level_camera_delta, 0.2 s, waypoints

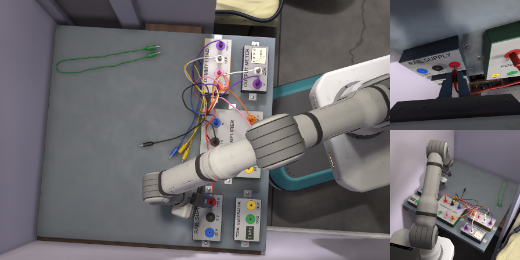R 31 1350 -73, 59 78 -19, 28 2 96, 11. Base. Camera 1427, -1 100 10, 100 1 0

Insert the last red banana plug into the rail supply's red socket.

R500504501499500501489 B500500500
